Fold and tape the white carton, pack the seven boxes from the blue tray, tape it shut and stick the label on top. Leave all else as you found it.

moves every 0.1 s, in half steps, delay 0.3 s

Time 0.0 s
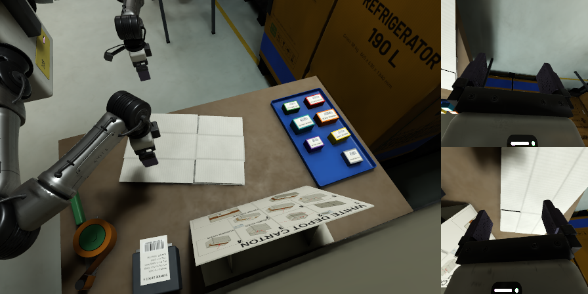C561 R451657333500600500468500595094e401615268 L428672430500600500468500595094e408635509

hold
R500496500 L500496500
R500488500e500488500 L500488500e500488500
R500478500e500476500 L500478500e500476500
R500466500e500464500 L500466500e500466500
R500458500e500462500 L500458500e500460500
R500448500e501462502 L500448500e502452499
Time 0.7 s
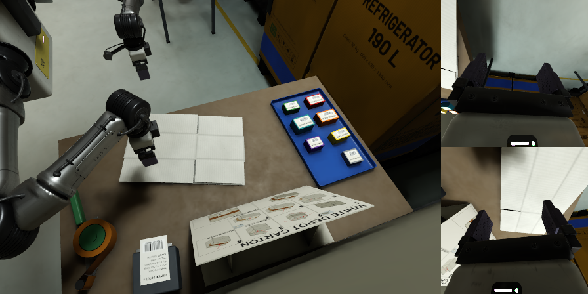C561 R451655333500600500468500595094e401614268 L428670430500600500468500595094e408634509

R500452500e501462502 L500450500e502454499
R500456500e500462500 L500456500e500458500
R500460500e500464500 L500460500e500462500
R500462500e500462500 L500462500e500462500
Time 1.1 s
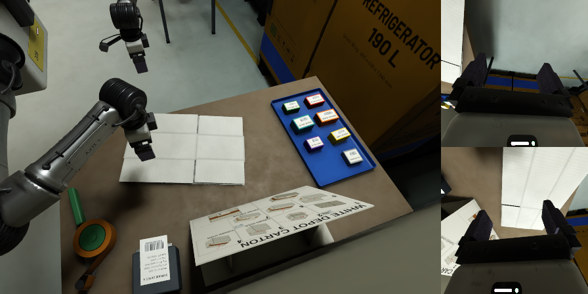C561 R451646333500600500468500595094e401606268 L428660430500600500468500595094e408626509

R500462500e500458500 L500464500e500462500
R500464500e500460500 L500464500e500462500
R500464500e500464500 L500462500e500462500
R500462500e500464500 L500462500e500462500
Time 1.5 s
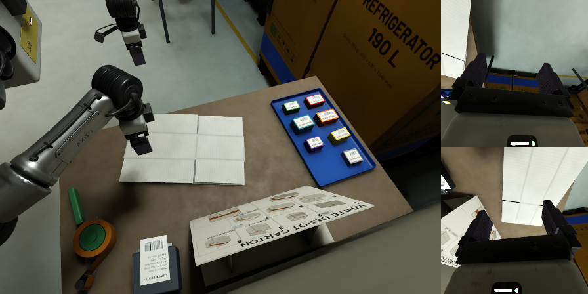C561 R451637333500600500468500595094e402598268 L428652430500600500468500595094e408617509

R500462500e500464500 L500464500e500464500
R500464500e500464500 L500464500e500464500
R500464500e500462500 L500464500e500464500
R500464500e500464500 L500464500e500464500
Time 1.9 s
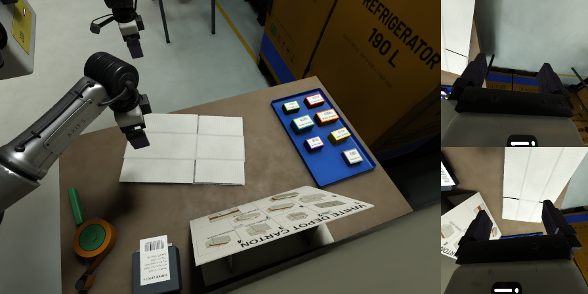C561 R451629333500600500468500595094e401590268 L428644430500600500468500595094e408609509

R500466500e500466500 L500466500e500464500
R500464500e500464500 L500464500e500464500
R500464500e500464500 L500464500e500464500
R500464500e500464500 L500464500e500466500
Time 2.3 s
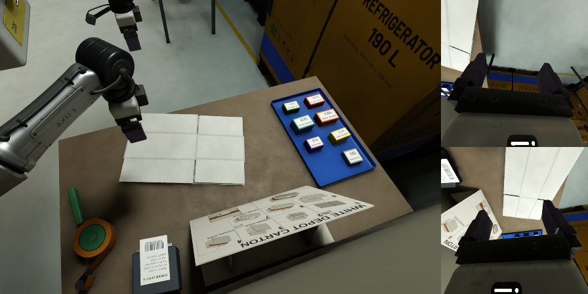C561 R451622333500600500468500595094e401583268 L428637430500600500468500595094e408602509

R500466500e500466500 L500466500e500466500
R500466500e500466500 L500468500e500466500
R500468500e500466500 L500468500e500468500
R500472500e500464500 L500472500e498470501
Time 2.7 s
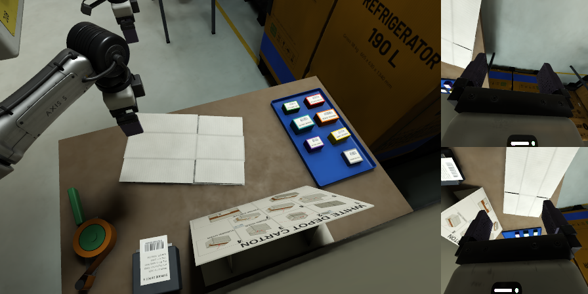C561 R451614333500600500468500595094e401575268 L428629430500600500468500595094e408594509

R500482500e500464500 L500480500e497474499
R500492500e502478499
hold
L500500500
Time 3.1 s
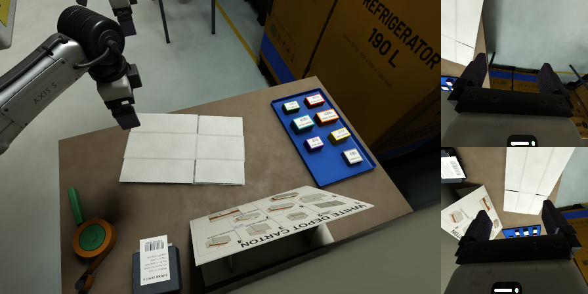C561 R451608333500600500468500595094e401568268 L428623430500600500468500595094e408588509

hold
hold
hold
B502500497
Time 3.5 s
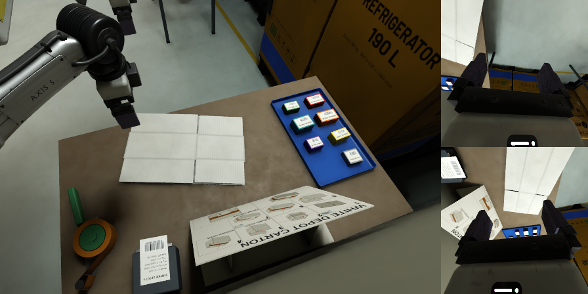C561 R451608333500600500468500595094e401565268 L428623430500600500468500595094e408586509

B504500490
B508500483
B512500476
B515501469
B519501462
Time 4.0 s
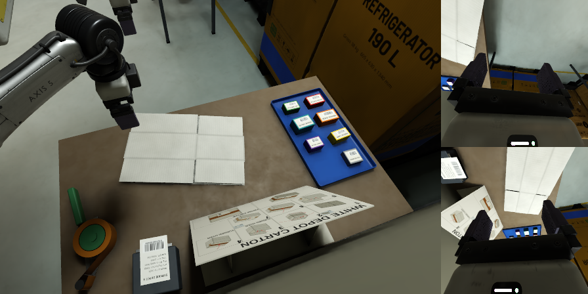C561 R450608332500600500469500595094e400565268 L429622429500600500470500595094e410586508

B522501456
B526503450
B529505444
B533506439
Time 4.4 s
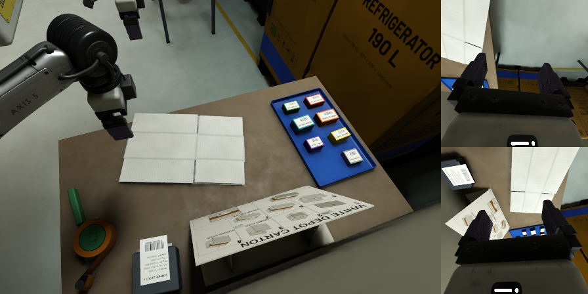C561 R449608325500600500478500597094e394565265 L436622423500600500478500598094e424586503

B537507433
B540510429
B542514425
B544517422
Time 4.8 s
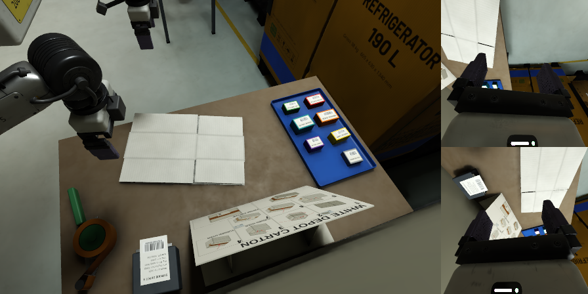C561 R446608313500600500493500600094e382565262 L449622412500600500494500600094e450586493

B545520419
B546524416
B546528414
B546532412
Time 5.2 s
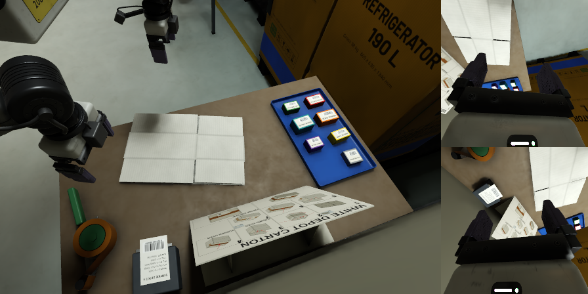C561 R440608301500600500515500599094e366564266 L464622398500600500515500599094e482586477

B544535412
B541537413
B539539413
B535541413
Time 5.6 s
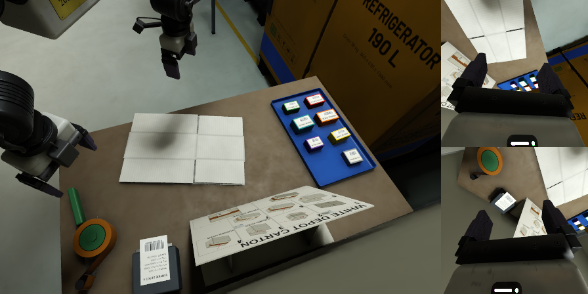C561 R430608295500600500539500592094e349564279 L477622382500600500539500592094e514586455

B531541416
B528541418
B524541421
B519540424
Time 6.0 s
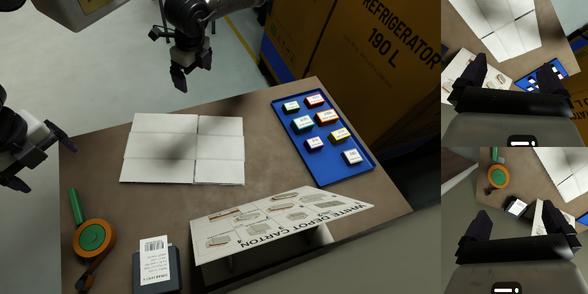C561 R417608297501600500561500579094e335564302 L485622370500600500561500579094e539586431

B516538428
B513534433
B510532437
B507529442
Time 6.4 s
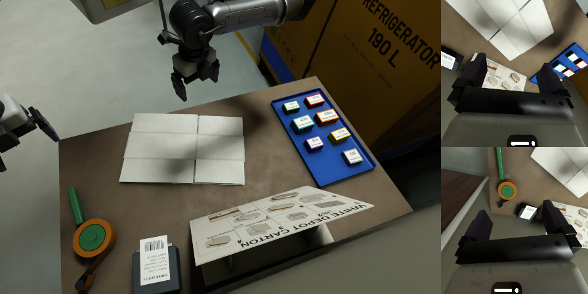C561 R405608307500600500578500563094e326564331 L488622362500600500578500563094e554586408

B505526448
B504522455
B503518462
B501515468
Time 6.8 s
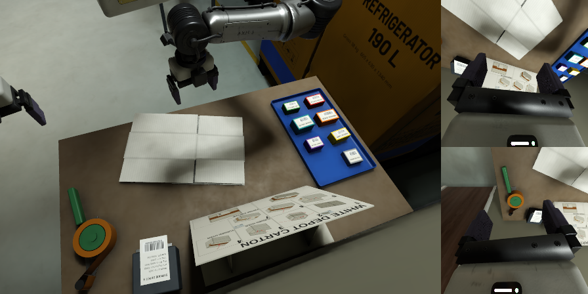C561 R394608319500600500588500547094e321565357 L486622358500600500588500547094e560586391

B500511474
B500508481
B500505489
hold
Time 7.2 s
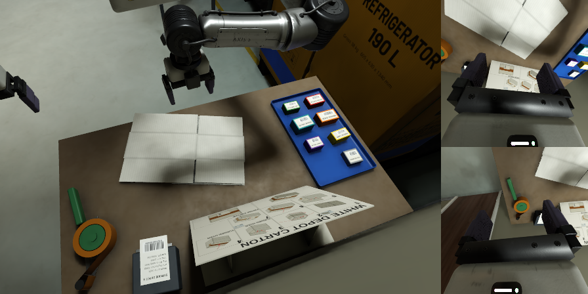C561 R388608328500600500593500538094e320565375 L483622356500600500593500537094e560586381

hold
hold
hold
hold
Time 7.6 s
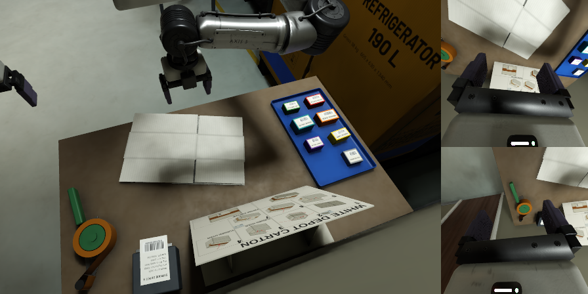C561 R385608333500600500594500533094e319565381 L482622356500600500594500533094e560586378

hold
R500502500
R502510499500502500500
R504520498499506498500
R505528497499508498500
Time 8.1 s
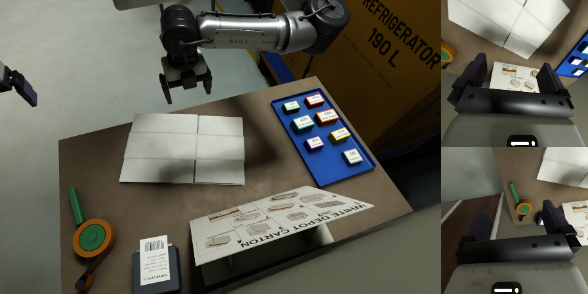C561 R385608333500600500594500533094e319565381 L482622356500600500594500533094e560586378

R507536496499512498500e500518496
R512546498500514496500
R515552499500514496500
R519562501500514496500e505532493
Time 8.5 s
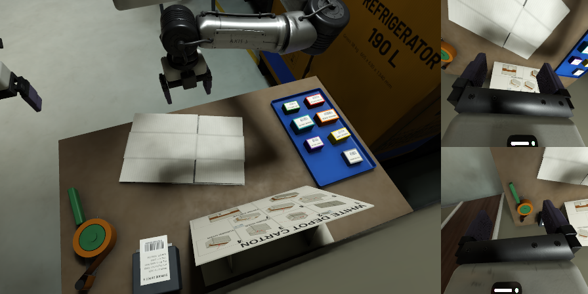C561 R386612332501600500596499529094e320567381 L482622356500600500594500533094e560586378

R524568503500516496500e508530489
R527572504500516496500e508534489
R532574508499516494500e511536487
R538578511499516494500e514536483
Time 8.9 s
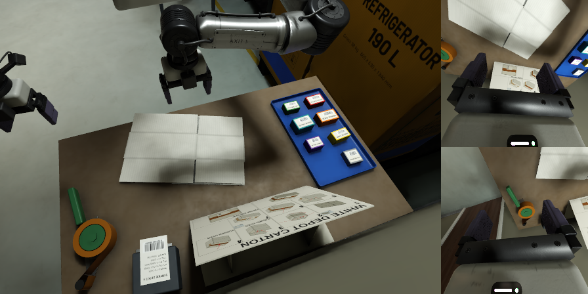C561 R390624332504600499598496519094e321573380 L482622356500600500594500533094e560586378

R543578516499514494500e518534479
R544576519499512494500e518532479
R547576525499510494500e520534478
R549574528501508493500e522534477
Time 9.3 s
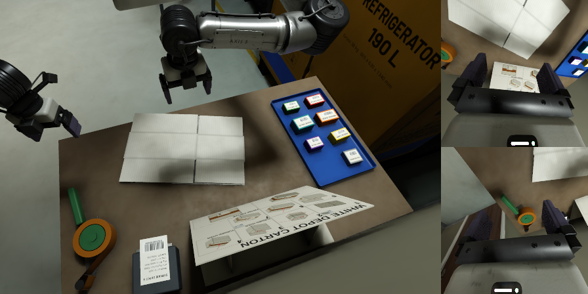C561 R397640334508600499599492507094e323581376 L482622356500600500594500533094e560586378

R548570531501506493500e523532476
R546562534501506493500e523526476
R543558538501504493500e523522476
R541554539e524520473
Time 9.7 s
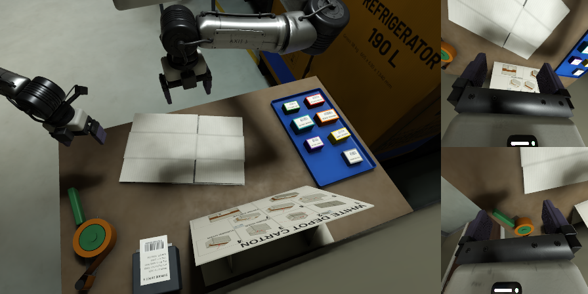C561 R407656339512599498599488500094e328588372 L482622356500600500594500533094e560586378

R536548537500500496500e525518475
R531542536502500495500e522512477
R525536534502500495500e521510480
R521530532e519508481
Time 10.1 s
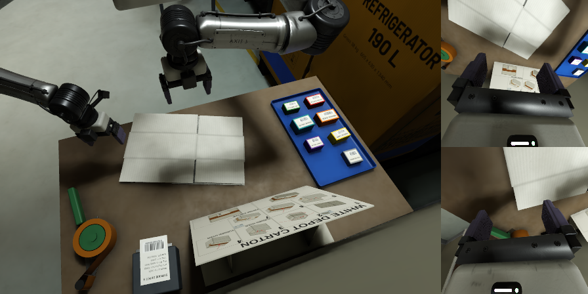C561 R416668347516599498599484498094e333593366 L482622356500600500594500533094e560586378

R518524529501498497500e517508484
R512520523501498497500e513504486
R508516519e510504490
R504510512502500499500e507500492
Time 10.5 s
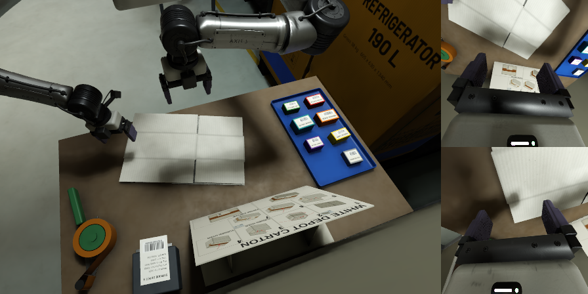C561 R421676354519598499598481498094e337596362 L482622356500600500594500533094e560586378

R504506507
hold
hold
R500500500500500500486 L504506500500500500460
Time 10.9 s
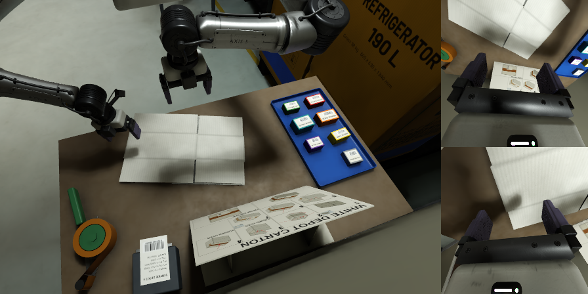C561 R422678358520598499598480498094e340596360 L482622356500600500594500533094e560586378

R500504500 L528532501499504503460
R500510500 L555562500499510503460
R504514503 L569580502500512504500
R504516503499498498500 L571582501500512504460
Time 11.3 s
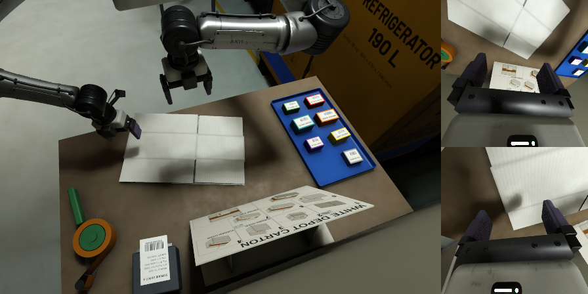C561 R422679358520598500598480498094e340597359 L483623356500600500595500533094e560586378

R503514501 L569580502499512503460
R503514501500500500500 L571580501499512503460
R503514501 L571580501498512505460e548520556
R503516501 L571578501498512505460
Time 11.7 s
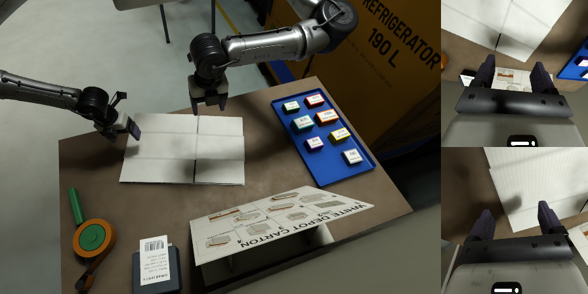C561 R423682358521598499598479499080e341598359 L497640357497600500597503524062e572593388

R503516501 L571578501499510503461
R503516501 L569580502499510503500
R503514501 L569580502500512504500
R503514501 L569580502498512505500
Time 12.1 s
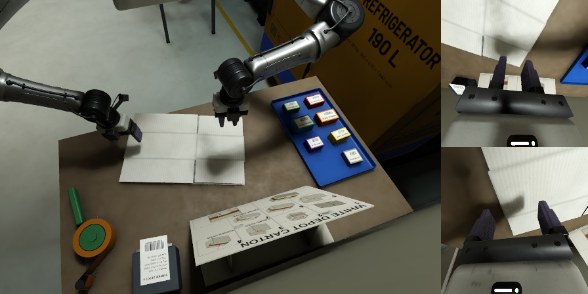C561 R424685358521598500598479499080e342600359 L511656357494600500599506516026e581598399

R503514501 L562584501497512504500
R503514501 L553590501499512503500e504522525
R503514501 L537596501500512504500e491528514
R502514499 L522592499498510505500e483534507
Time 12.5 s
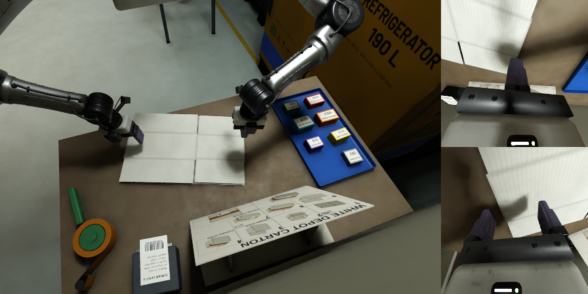C561 R424688358521598500598479499080e343602359 L524671357491600500599509508000e587603410

L507560501499506503500
R501504502 L500522500
hold
R502500499
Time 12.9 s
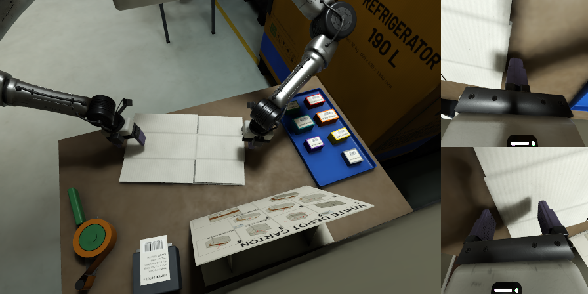C561 R425691358521598499598479499080e345604359 L533691357488599501599512500000e586609413

hold
hold
hold
R497500499
